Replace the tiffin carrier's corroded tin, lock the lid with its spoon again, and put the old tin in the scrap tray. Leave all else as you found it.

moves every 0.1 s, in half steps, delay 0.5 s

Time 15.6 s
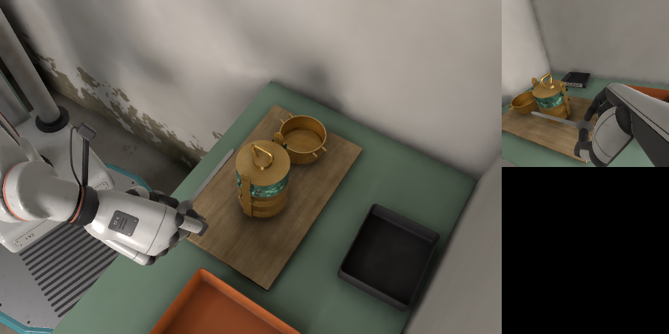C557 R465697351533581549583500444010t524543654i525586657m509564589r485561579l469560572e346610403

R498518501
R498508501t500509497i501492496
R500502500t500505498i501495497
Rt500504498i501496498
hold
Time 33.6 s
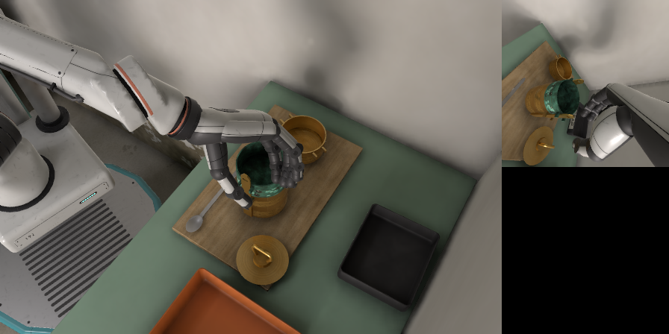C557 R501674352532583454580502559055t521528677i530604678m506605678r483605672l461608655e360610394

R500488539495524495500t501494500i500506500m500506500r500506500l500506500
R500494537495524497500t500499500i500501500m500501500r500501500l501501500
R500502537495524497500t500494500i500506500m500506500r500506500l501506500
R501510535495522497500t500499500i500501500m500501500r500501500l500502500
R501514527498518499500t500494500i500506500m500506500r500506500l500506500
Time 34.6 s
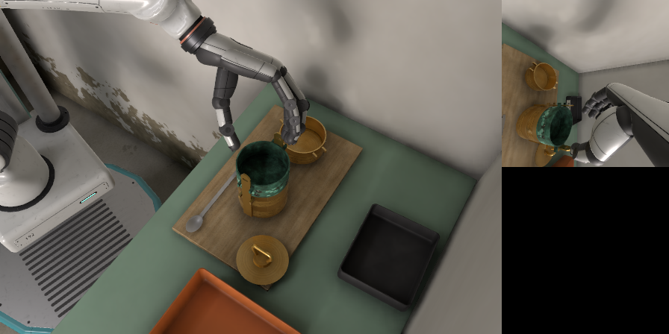C557 R501667373510577437599500516077t521518677i530616678m506616678r482616672l461620655e359610398

Ri500509500l499510497
Rl499509497
Rl499505498
hold
hold
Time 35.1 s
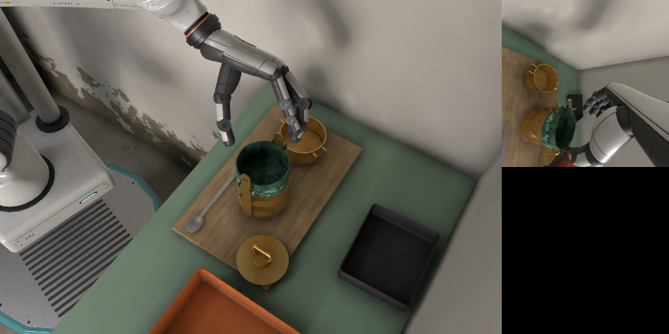C557 R501669376506577436600500510100t521506677i530628678m506627678r482628673l462624656e361610398

hold
hold
R498500501
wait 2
R498500499
hold
Rt500501500i500499500m500499500r500499500
R499510496t500503500
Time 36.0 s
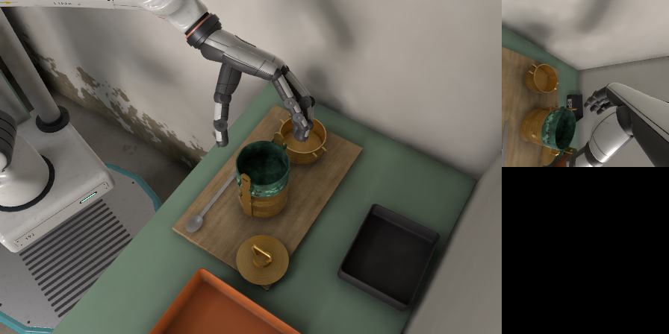C557 R501669376506577436600500510119t521496677i530636678m506637678r482637673l460638651e361610398

R500526492t500501500l500499500
R499544488t500502500i500499500m500499500r500499500l500499501
R498556486t500505501i500497500m500498500r500498500l500498501
R498558486t500499500i500501500m500499500l500501500
R499552488t500504500i500498500m500499500r500498500l500499501
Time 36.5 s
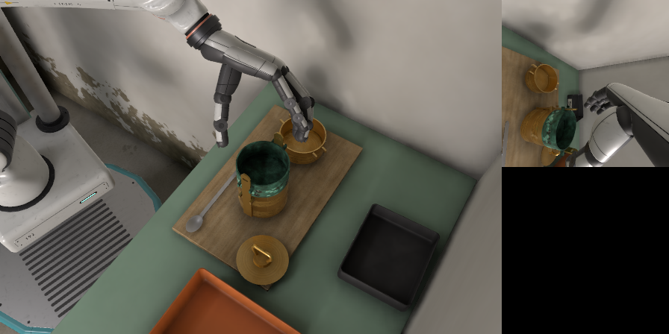C557 R501670376506577436600500510118t521497677i530636678m506636678r482637673l460638651e361610398

R497536490t500498499i500499500m500499500l501500500
R498522494t500501500l500499501
R499510496t500498500
R498504499t500499500
R498500499500502500500
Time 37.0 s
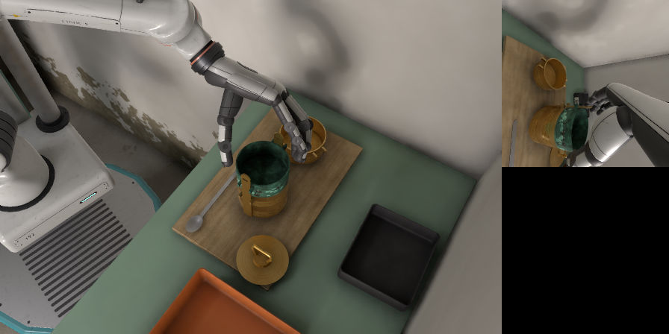C557 R501683373506577436600500510113t521500677i530635678m506635678r482635673l460637651e363611398

hold
hold
R498498501t500501500i500499500m500498500r500498500l500490503
Rt500504500i500496500m500495500r500495500l501485503
Rt500504500i500495500m500495500r500495500
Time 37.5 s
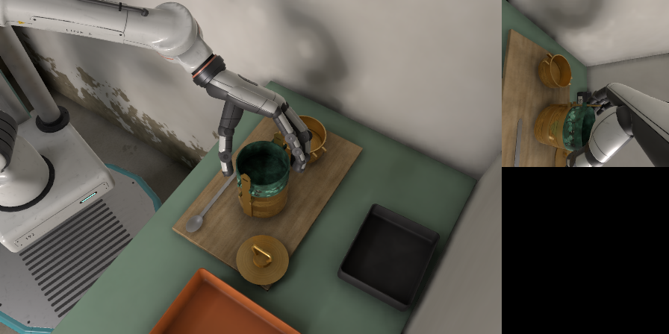C557 R501688371506577436600500510112t521500677i530633678m506634678r482634673l460635652e364611398

Rt500504500i500495500m500495500r500495500l500492501
Rt500504500i500495500m500495500r500495500l500494500
Rt500504500i499500500m500495500r500495500l500494500
Rt500499500i500501500m500495500r500495500l500495500
Rt500505500i500497500m500499500l500509500
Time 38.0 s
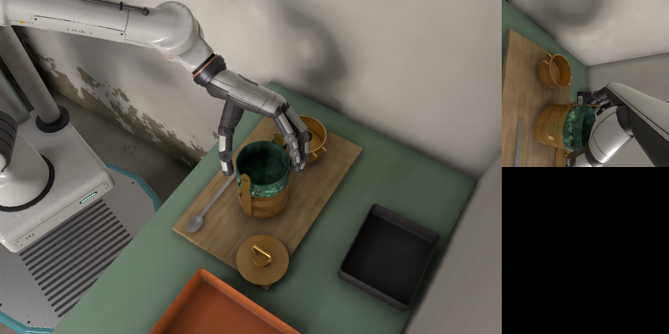C557 R501688371506577436600500509107t521502677i530631678m506631678r483631672l461623655e365611398

Rt500512500i500492500m500497499
Rt501520500i500489500m500496499
Rm500495499
Rt501520500i500488500m500492500r500497500l500498500
hold
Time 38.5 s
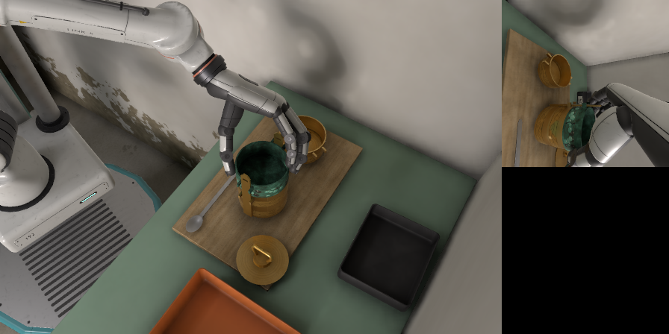C557 R501688372506577436600500509101t521505677i530628678m506626678r483623672l461614655e365611398

hold
R498480501
R498460501
R498442499
R498434499
R498428501
R500432500
R507442494500498500500
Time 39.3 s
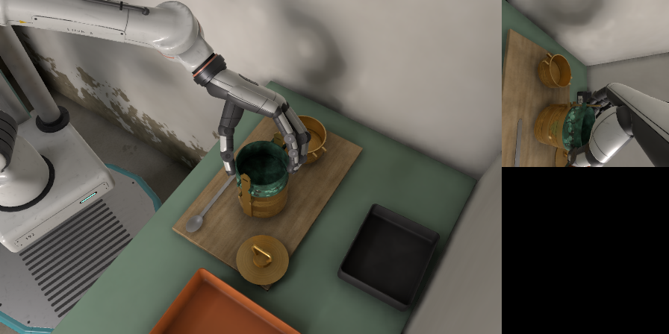C557 R501688371505577436600501509097t522507677i530626678m506626678r483620672l461622655e365611398

R517456487500496500500
R532476479499496498500
R542494472499494498500
R546506469498494501500t499520499
R546512469498494499500
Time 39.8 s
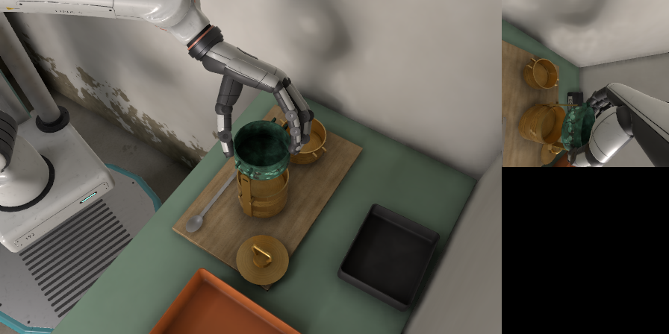C557 R501670372506577436600500509097t522507677i530626678m506625678r483620672l461622655e362610398

R548518469499492498500
R551520466499490498500
R550520468499492498500
R544520472499492498500
R546522471499492498500
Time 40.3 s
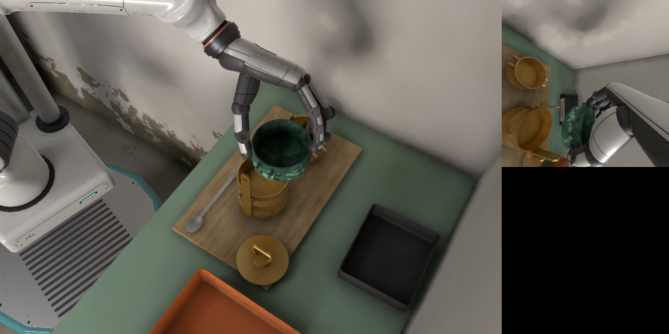C557 R511666366508577436599501514097t522507677i530626678m506625678r483620672l461622655e370612398

R549524466499492496500
R550526468499492498500
R548526469499492498500
R544526472501492498500
R542526472499492496500
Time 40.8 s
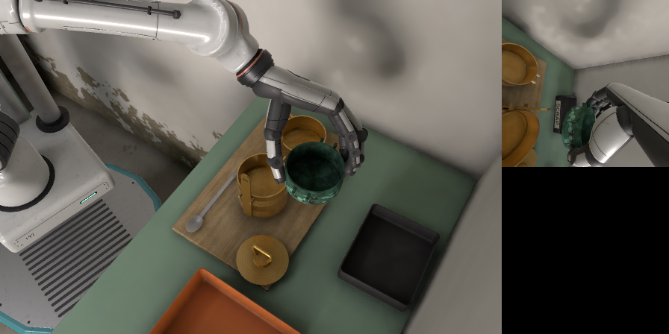C557 R525672358512577437598501521097t522507677i530626678m506626678r483620672l461622655e382615395

R546528471499492496500
R546530471499492498500
R544530470499492498500
R539528475499494498500
R539530475499494498500
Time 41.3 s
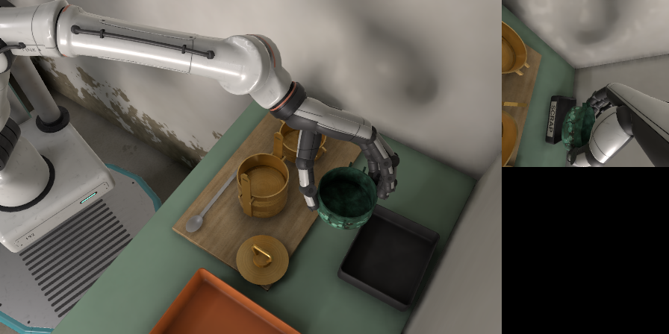C557 R539680349517577438596501527097t522507677i530626678m506626678r483620672l461622655e395621391

R539532475499494498500
R535534476499494498500
R530532482499494498500
R519526487
R511516493499498496500
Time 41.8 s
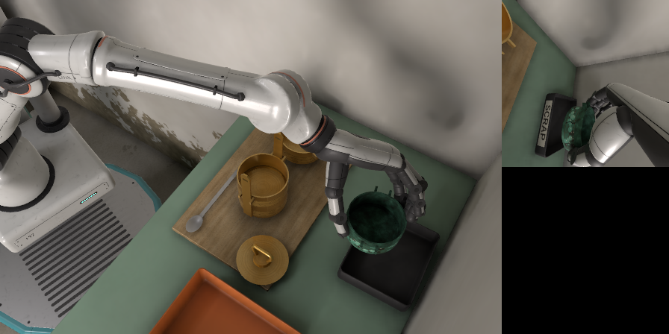C557 R552689341521577439594501534097t522507677i530626678m506626678r483620672l461622655e407630386

R505508497t498519499i499488500m501493499
R500504500500498500500
R498498501500498500500
R498494501
hold
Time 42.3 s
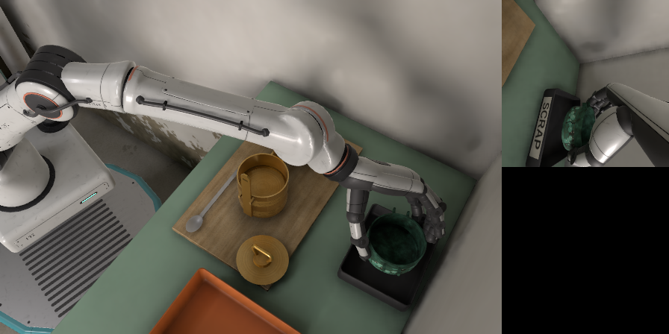C557 R561699335523577440593501538097t522507677i530626678m506626678r483620672l461622655e417640382

hold
hold
Rt500520500
hold
R497494503
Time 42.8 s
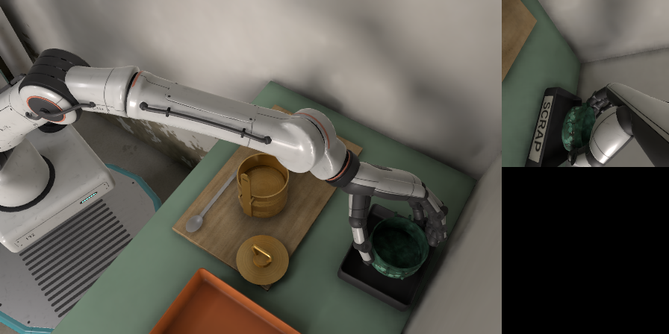C557 R563701335525576440592500539097t521507676i530626678m506626678r483620672l461622655e417641382

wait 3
R493512498501502498500
R492528494501506496500
R493540496t501520499
R496542499
R496534501
R496518501
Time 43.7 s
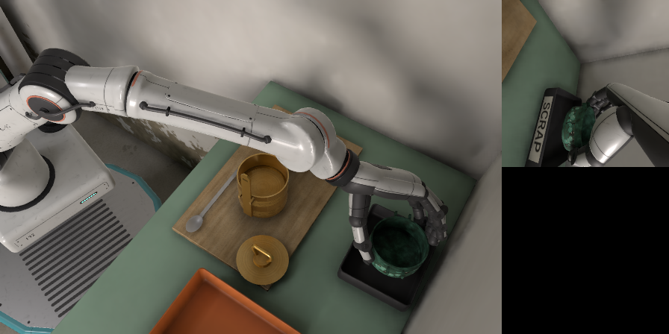C557 R563701335525576440592500539097t521507677i530626678m506626678r483620672l461622655e417641382

R496504501
R498502501t500515500i499491500m500494499
Rt500505500i500497500m500498500
Rt500499500i500501500m500501500r500501500
Ri500501500m500501500r500502500l500502500
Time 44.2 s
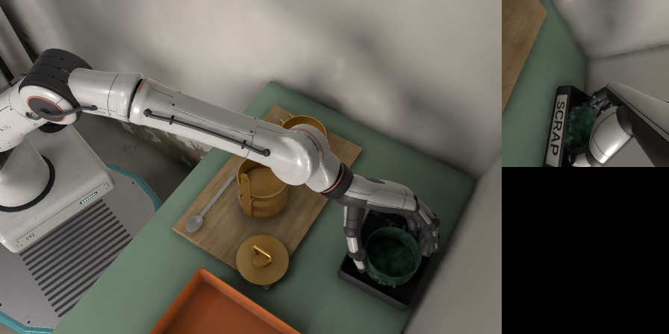C557 R562711334524576440593499536097t522507676i530626678m506626678r483620672l461622655e417641382

Rt501498500i500502500m500502500r500503500l500503500
Rt501498500i500502500m500502500r500503500l501501500
Rt501494500i500505500m500505500r500507500l501503500
Rt500493500i500506500m500506500r500512500l500508498
Rt500495500i499504500m500504500
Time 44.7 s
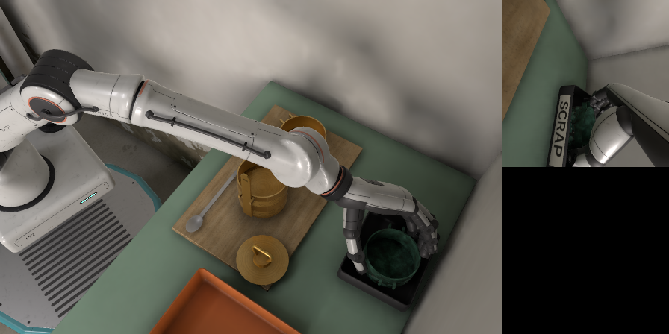C557 R562712334525576440593499537101t521506676i530628678m506627678r483620672l461623655e418641382

Rl499507497
hold
Rt500501500
hold
hold
R496480501
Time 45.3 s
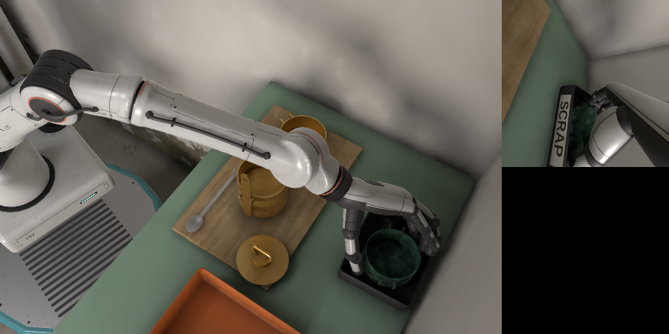C557 R562713334525576440593499536114t521498676i530634678m506634678r483633673l461632653e418641381

R498460501t500498500i500501500m500502500r500502500l499506498
R499446502t500497500i500502500m500503500r500503500l499507497
R499444504500498500500i500502500
R499440513500494500500r500502500
R496442524500492500500
R491448536500488500500
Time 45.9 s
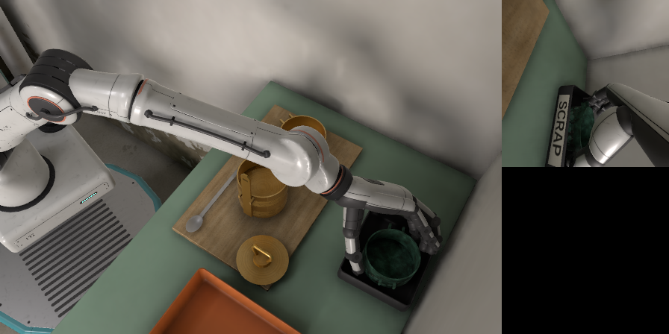C557 R562710334525576440593499537114t521499676i530634678m506634678r483634673l461631653e417641382

R485458543500486500500
R479468545500488500500
R477472545500488500500
R474474550501486502500
R472474557502484501500
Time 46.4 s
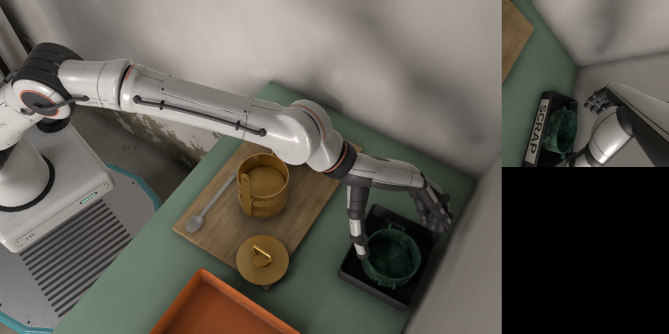C557 R562697337527576441592499540119t521496676i530636678m506636678r482637673l461634652e415639382

R470476558502484499500
R469480554500484500500
R469484554501484502500
R467486556501484502500
R466488559502484501500
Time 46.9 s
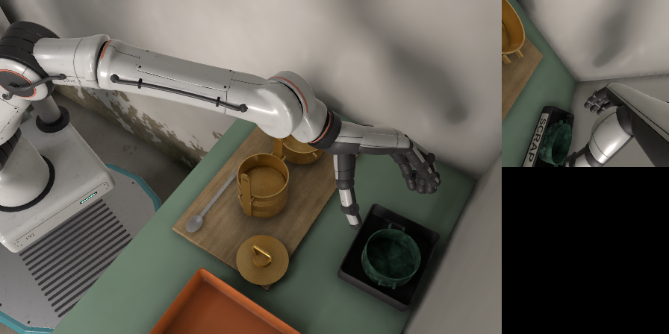C557 R557687352535576445585499553119t521496676i530636678m506636678r482637673l461634652e408631386

R465490557502484501500
R465492555501484502500
R464494553501484502500
R463496555501484502500
R462498558502484501500
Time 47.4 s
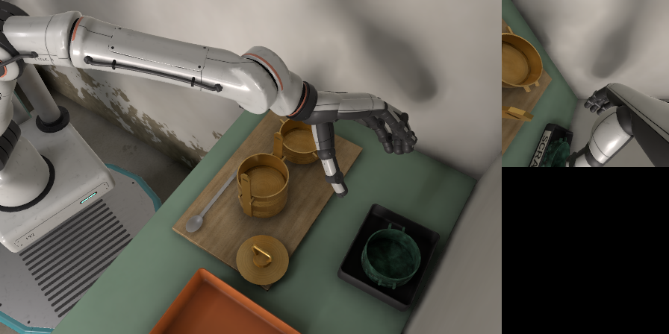C557 R549683367544575451575499566119t521496676i530636678m506636678r482637673l461634652e398623390

R462500553502484501500
R465504547501486502500
R463510549501484502500
R460514552501484502500
R460516546501484502500
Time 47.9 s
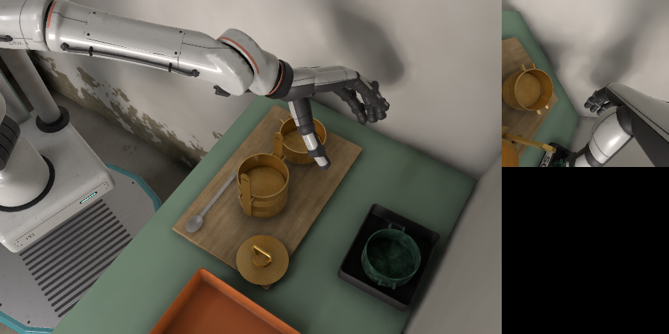C557 R541682383551575458564500577119t521496676i530636678m506636678r482637673l461634652e389618393

R461520539501486502500
R463528531502488501500
R465536524502488501500
R468544513501490502500
R472548503501492502500
